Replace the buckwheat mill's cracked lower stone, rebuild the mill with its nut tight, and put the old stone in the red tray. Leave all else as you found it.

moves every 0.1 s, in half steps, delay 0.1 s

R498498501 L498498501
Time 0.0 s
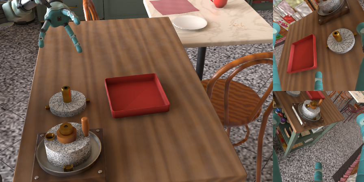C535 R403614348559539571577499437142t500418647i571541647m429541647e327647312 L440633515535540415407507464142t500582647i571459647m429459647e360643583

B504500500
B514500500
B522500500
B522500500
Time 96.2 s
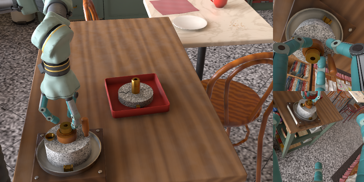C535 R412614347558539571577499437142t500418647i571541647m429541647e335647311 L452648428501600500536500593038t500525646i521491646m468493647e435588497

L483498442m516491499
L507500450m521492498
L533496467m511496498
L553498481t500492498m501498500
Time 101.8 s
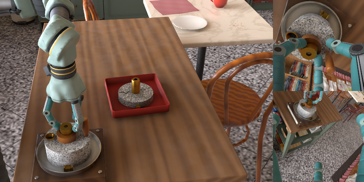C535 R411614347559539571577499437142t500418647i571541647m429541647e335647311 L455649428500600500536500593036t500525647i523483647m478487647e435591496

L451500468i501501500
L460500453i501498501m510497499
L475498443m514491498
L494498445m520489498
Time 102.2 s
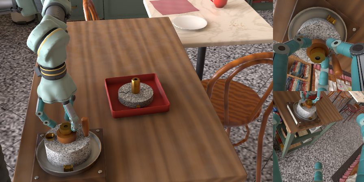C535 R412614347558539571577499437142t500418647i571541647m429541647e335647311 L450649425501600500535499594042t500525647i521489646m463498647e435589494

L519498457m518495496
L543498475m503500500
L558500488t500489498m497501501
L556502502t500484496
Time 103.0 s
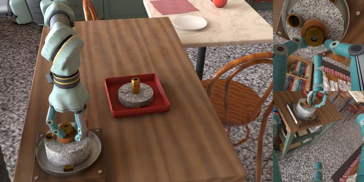C535 R411614346559539571577499437142t500418647i571541647m429541647e335647311 L459650419499600500537500593033t500520645i522482648m479487646e435592486

L472498558i502512498
L461498543t500503501i501519498
L454498520i496519496
L448498489i498506499
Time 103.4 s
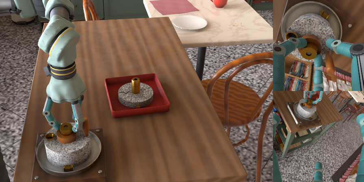C535 R411614347559539571577499437142t500418647i571541647m429541647e335647311 L455650428500600500536500593036t500525646i524485647m478487647e435591496

L450500466i499499500
L461500452i500496501m510499498
L475498443i500497501m514494499
L494498445m519491498
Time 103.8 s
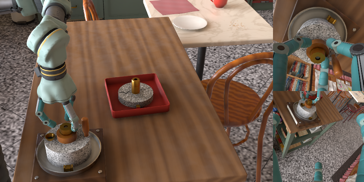C535 R412614347558539571578499437142t500418647i571541647m429541647e335647311 L450650425501600500535499594042t500525647i522489646m463498647e435589494

L516498455m520493497
L541498474t500496499m506497499
L560500487t500489498m499499501
L565500502t500484496m496500501
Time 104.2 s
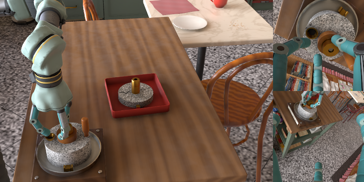C535 R410613348559539571578498437142t500418647i571541647m429541647e335647311 L449649418499600501535499594040t500537649i522487647m482488645e434590486

L547500520t500483496
L523496542t500489496
L502492559t500501500
L484494550t500505501
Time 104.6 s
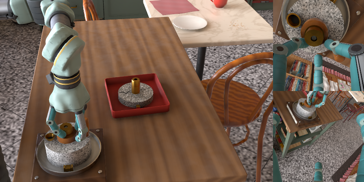C535 R412615346559539571577499437142t500418647i571541647m429541647e335647311 L459650419499600500536500593033t500520645i522482647m479488646e435592486

L467496520i501510499
L462498498t500503501i505517500
Li507519500
L486498498i502513499
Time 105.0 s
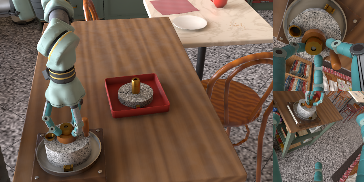C535 R411614347559539571577499437142t500418647i571541647m429541647e335647311 L455650423500600500536500593036t500525646i520479647m479488646e435590491

L495498498i502507499
Li501500500
Li500497500
hold
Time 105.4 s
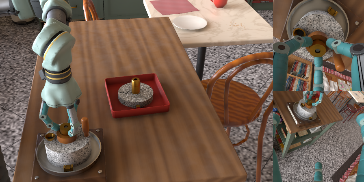C535 R411614347558539571577499437142t500418647i571541647m429541647e335647311 L454650423500600500536500593034t500525646i523492646m478488646e435590491

Li500497500
hold
L496496502
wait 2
Lt500496500i497502500m504502500
hold
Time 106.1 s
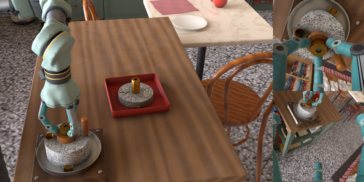C535 R411614347559539571577499437142t500418647i571541647m429541647e335647311 L453650422500600500537500593035t500525646i522487646m478488646e435590491

L499498503t500496500
Lt500501500i497502500m499500500
Lt500501500i497502501
Lt500493498i494504498m508505497
Lt500481492i480512488m523513488
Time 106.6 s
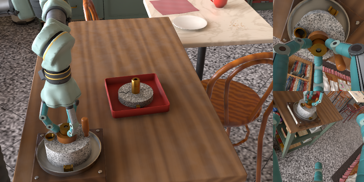C535 R411614347559539571577499437142t500418647i571541647m429541647e335647311 L453650422500600500537500593031t500524647i519489647m479488647e435590491

L499498503500506500500t500479490i477513485m525514485
L498498501500538500500t500479489i475514484m526515484
L498498501500566500500t500476487i472516481m529517480
L498498501500562500500t500473485i470519477m533518476
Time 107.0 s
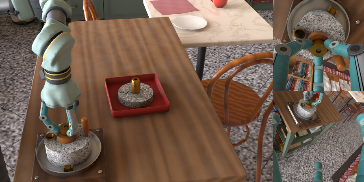C535 R411614347559539571577499437142t500418647i571541647m429541647e335647311 L453650422500600500542500591026t500521646i517489646m481490646e435591490

L498498501500538500500t500471482i468522473m537518472
Lt500470482i468524472m538517471
Li469525472m539515471
L496496502i469526472
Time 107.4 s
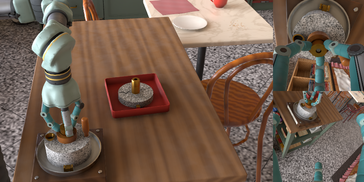C535 R411614347558539571577499437142t500418647i571541647m429541647e335647311 L453650422500600500565500576025t500520646i515487645m480493645e435594490

hold
Lt500484493i482514489m522509489
Lt500499500i499500500m501500500
Lt500501500i501499500m499499500
Lt500502500i502499500m498498500
Lt500503499i503499499m498498499
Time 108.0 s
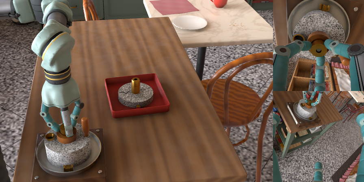C535 R411614347559539571577499437142t500418647i571541647m429541647e335647311 L453650422500600500565500576028t500522647i516485646m478493646e435594490

Lt500508500i508497500m494495500
L499488503t500518500i516494501m488490501
L499468503t500523500i522491501m482486501e497490495
L500438504499500498500t500526500i525489501m478484501
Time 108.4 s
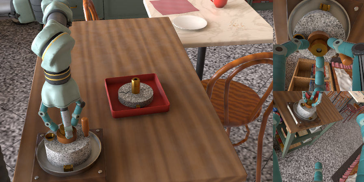C535 R411614347559539571577499437142t500418647i571541647m429541647e335647311 L453650422500600501565500576044t500531646i524483646m473488646e435594490

L499408507498498496500t500523500i524488500m478485500
L503394525491496486500
L510398553483492470500t500508500
L518416580478490455500
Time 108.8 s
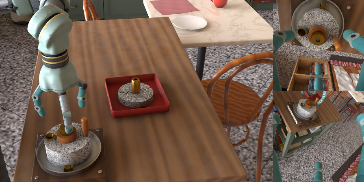C535 R411614347559539571577499437142t500418647i571541647m429541647e335647311 L454637423502600499564499576103t500560647i551470647m449470647e434585492

L523434595474488446500
L524448601471486440500
L526454601469486440500e482522637
L524458597471486440500e478534630
